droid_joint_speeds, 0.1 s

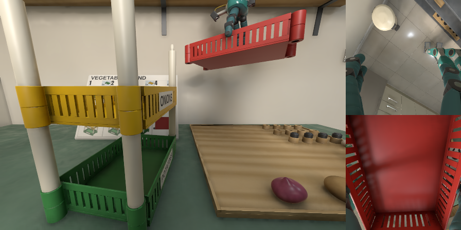R joints 125 91 -92 73 -70 115 -96, 427 -478 1194, -10 2 -100, 28 -96 -5, 126, tips 0 -93 133, 12 93 134, -12 93 135. L joints 99 134 -73 115 -66 101 -84, 234 522 1116, 0 0 -100, 0 -100 0, 126, tips 0 75 145, 12 -74 147, -12 -74 147. Torso joints 466. Base. Head -36 12. Camera 183 -55 1069, 79 -57 -21, -59 -81 0

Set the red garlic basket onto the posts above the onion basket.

[0.99, -0.30, -1.05, -0.07, 0.48, 0.00, 0.70, 0.00, 0.000, 0.000, 0.000, 0.000, 0.000, 0.000, 0.000, 0.000, 0.000, -0.02, -0.03, -0.04, -0.01, -0.02, -0.02, 0.00, 0.00, 0.000, 0.000, 0.000, 0.000, 0.000, 0.000, 0.000, 0.000, 0.000, 0.006, 0.000, 0.000, 0.00, 0.00, 0.00]
